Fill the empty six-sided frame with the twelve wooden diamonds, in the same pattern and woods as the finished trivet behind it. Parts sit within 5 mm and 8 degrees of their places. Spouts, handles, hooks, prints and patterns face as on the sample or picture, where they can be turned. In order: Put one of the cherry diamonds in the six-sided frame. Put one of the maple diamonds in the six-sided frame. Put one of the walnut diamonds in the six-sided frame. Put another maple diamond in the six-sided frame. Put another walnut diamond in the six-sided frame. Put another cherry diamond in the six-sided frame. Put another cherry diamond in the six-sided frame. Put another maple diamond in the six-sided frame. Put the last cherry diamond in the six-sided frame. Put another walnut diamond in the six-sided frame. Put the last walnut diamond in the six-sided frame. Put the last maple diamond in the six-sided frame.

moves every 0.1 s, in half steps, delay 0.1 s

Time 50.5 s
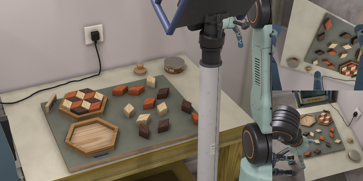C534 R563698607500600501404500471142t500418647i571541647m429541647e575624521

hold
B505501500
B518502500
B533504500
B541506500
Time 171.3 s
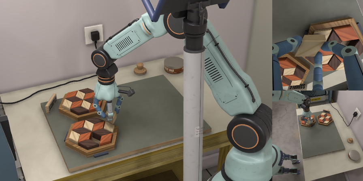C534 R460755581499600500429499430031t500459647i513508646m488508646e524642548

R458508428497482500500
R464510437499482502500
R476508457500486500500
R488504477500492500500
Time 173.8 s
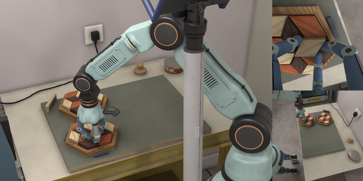C534 R449763562502600502440503420032t500458647i514507646m488508646e513647541

Rt500494500
Rt500494500i502501500m498501500
Rt500494500
Rt500495500i502501500m498501500
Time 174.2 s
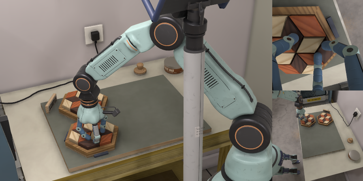C534 R449763562502600502440503420041t500450648i516508645m486509646e513647541

Rt500496499i502501500m498501500
Rt500497499i502502500m498501500
Ri502502500m498501500
Ri503502501m497501501
Ri503502501
Rm497501500
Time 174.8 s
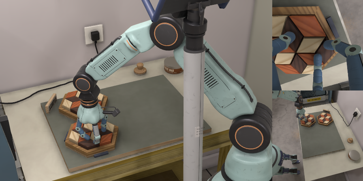C534 R449763562502600502440503420051t500444647i520512646m482510646e513647541

Ri503501500
R500496500m498501500
R500488500i503501500m498502500
R503466500i501500500m498501501
R508442499i499500501
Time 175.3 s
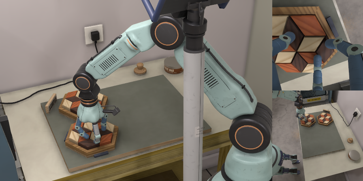C534 R449760562502600502440503420054t500444647i523512646m479512646e515646541

R524420499
R537410499
R550414499497500500500i499500500
R555428498
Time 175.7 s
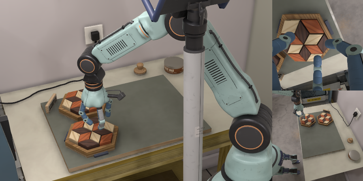C534 R456742562501600501440502420054t500444647i522512647m478512647e527636537

R555454498
R554476500
R551490500498500499500
R545498498
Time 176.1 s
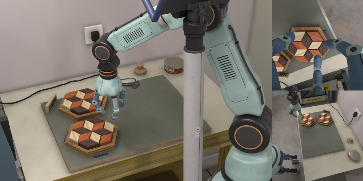C534 R468735562501600501440501420054t500444647i521512647m478512647e539629535

R531500500499500502500
R516500500
hold
hold
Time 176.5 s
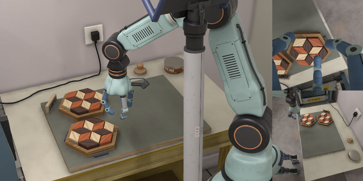C534 R473735561500600500440500420054t500444647i521512647m478512647e542628534

hold
hold
hold
hold
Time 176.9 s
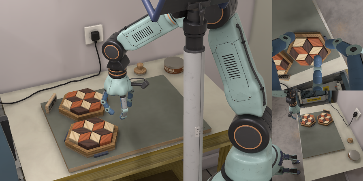C534 R473735561500600500440500420054t500444647i521512647m478512647e542628534

hold
hold
hold
hold
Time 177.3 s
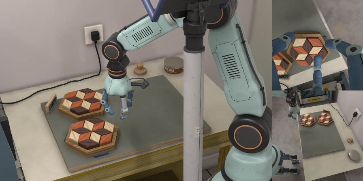C534 R473735561500600500440500420054t500444647i521512647m478512647e542628534

done
